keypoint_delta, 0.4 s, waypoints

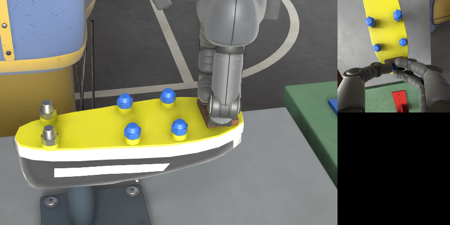R 74 392 518, 0 100 0, 6 0 100, 2, tips 0 -14 158, 15 12 161, -15 10 160. Camera 568, 2 61 79, 100 -4 0

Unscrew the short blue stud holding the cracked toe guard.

R502501502513500507487500489t500503498i500495497m500497499
